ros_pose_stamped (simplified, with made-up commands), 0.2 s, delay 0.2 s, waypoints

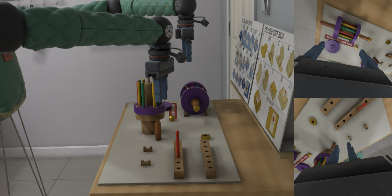R 723 -368 186, 0 1 -100, -51 -86 0, 25. L 864 57 243, 0 0 -100, 0 -100 0, 110. Camera 646 -1591 509, 2 97 -26, 100 -4 -5
right_pose: {position: {x: 0.7230, y: -0.3681, z: 0.1864}, orientation: {x: -0.965, y: 0.263, z: 0.002, w: 0.002}}
right_gripper: {position: 0.0252}
left_pose: {position: {x: 0.8637, y: 0.0568, z: 0.2426}, orientation: {x: -1.000, y: 0.000, z: 0.001, w: 0.001}}
left_gripper: {position: 0.1100}

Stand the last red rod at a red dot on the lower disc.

right_pose: {position: {x: 0.7499, y: -0.4581, z: 0.1604}, orientation: {x: -0.977, y: 0.213, z: 0.001, w: -0.001}}
left_pose: {position: {x: 0.8635, y: 0.0568, z: 0.2423}, orientation: {x: -1.000, y: 0.000, z: 0.000, w: 0.001}}
